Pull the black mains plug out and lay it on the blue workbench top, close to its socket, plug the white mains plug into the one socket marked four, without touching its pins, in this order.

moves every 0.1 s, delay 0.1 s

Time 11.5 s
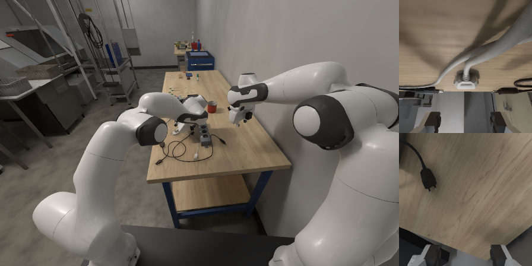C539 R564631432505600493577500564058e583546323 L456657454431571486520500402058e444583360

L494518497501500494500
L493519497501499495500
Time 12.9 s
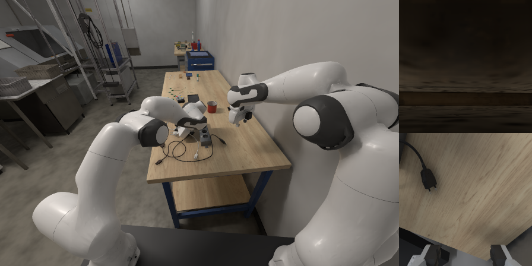C539 R564631432505600493577500564058e583546323 L456667454431571485521500402044e444587361

L500500500500500501460
hold
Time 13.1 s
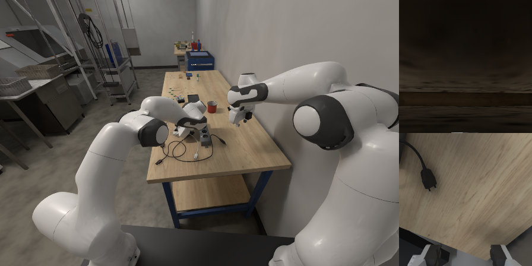C539 R564631432505600493577500564058e583546323 L456667454431571485521500402044e444587361

L500500500500500500465
hold
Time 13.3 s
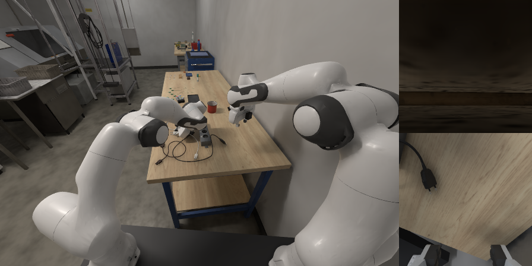C539 R564631432505600493577500564058e583546323 L456667454431571485521500402034e444587361

L500499500
L501492500
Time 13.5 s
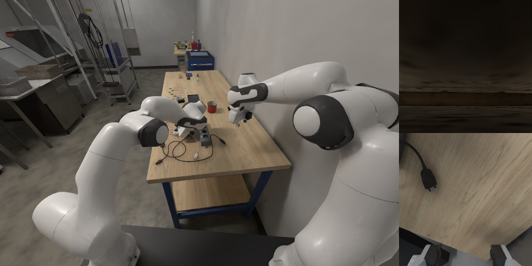C539 R564631432505600493577500564058e583546323 L456667454431571485521500402034e444587361

L502482500
L505474502
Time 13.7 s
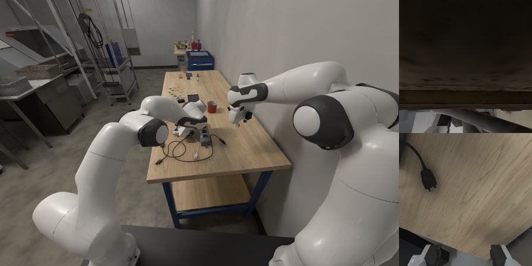C539 R564631432505600493577500564058e583546323 L456665454431571485521500402034e444586361

L507473502
L505483501
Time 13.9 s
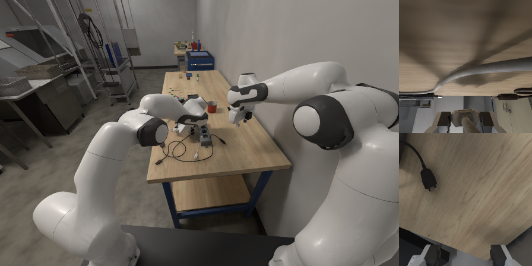C539 R564631432505600493577500564058e583546323 L457658455431571485521500402034e444584360

hold
hold
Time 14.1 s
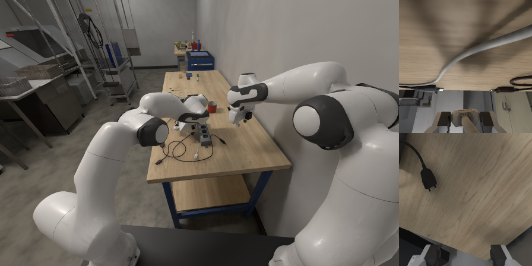C539 R564631432505600493577500564058e583546323 L458655455431571485521500402034e445584360

hold
hold
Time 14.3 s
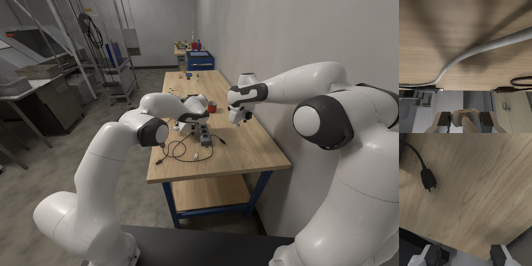C539 R564631432505600493577500564058e583546323 L458656455431571485521500402034e445584360

hold
L505491498504498494500
L510482496508495487500
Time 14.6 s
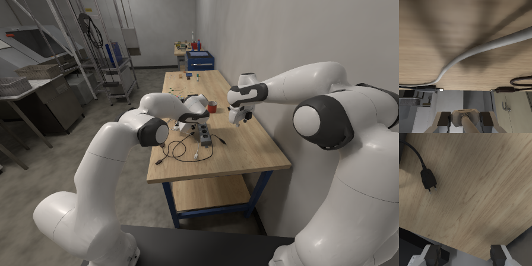C539 R564631432505600493577500564058e583546323 L458656455431571485521500402034e445584360

L512476496510494484500
L513481495509494484500
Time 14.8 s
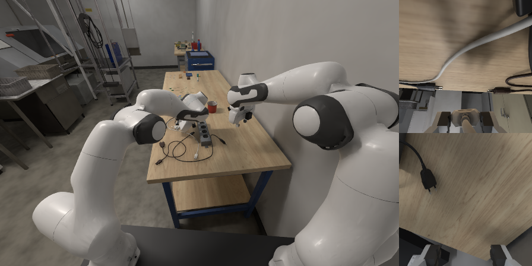C539 R564631432505600493577500564058e583546323 L460652454438577488525504403034e442578358

L515483494509494484500
L517482494509494484500
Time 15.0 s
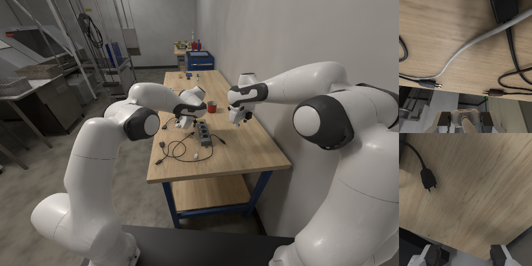C539 R564631432505600493577500564058e583546323 L464647452450586492531509405034e438567353

L518484493509494484500
L519486493509494484500
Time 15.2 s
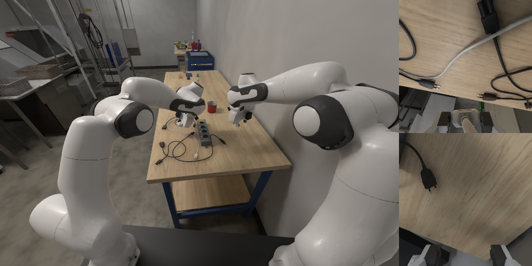C539 R564631432505600493577500564058e583546323 L467644452458591495535511407034e436564351

L521488492509494484500
L522491492509495484500
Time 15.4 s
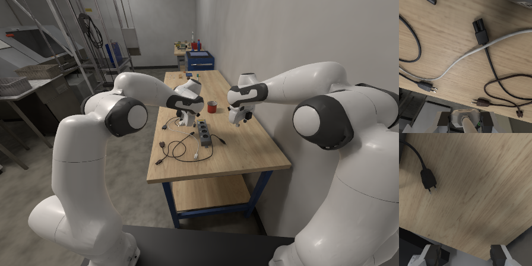C539 R564631432505600493577500564058e583546323 L471641450469595500541513410034e434559347

L523494491510495484500
L523495491510494484500
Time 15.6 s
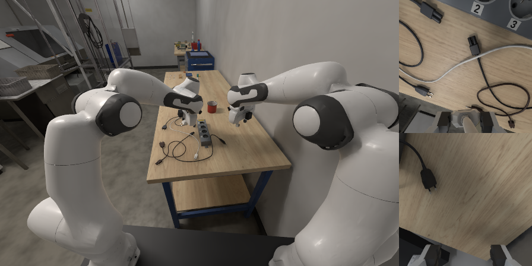C539 R564631432505600493577500564058e583546323 L476638448480598506547515413034e432555343

L523497491509494484500
L524499491509495485500
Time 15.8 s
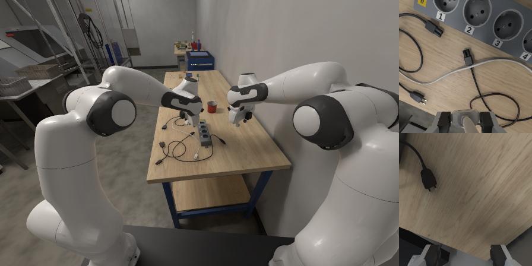C539 R564631432505600493577500564058e583546323 L481637446491599513553516416034e430551339

L524500491509494485500
L524501491510494484500
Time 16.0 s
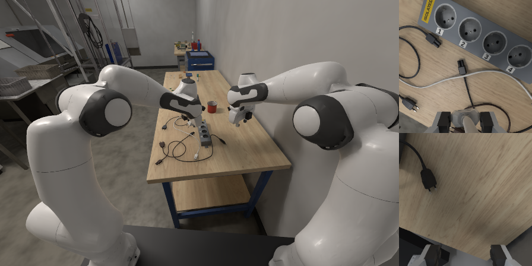C539 R564631432505600493577500564058e584546323 L486637444501598519558515420034e429549336

L523503491510495484500
L523504491509495485500
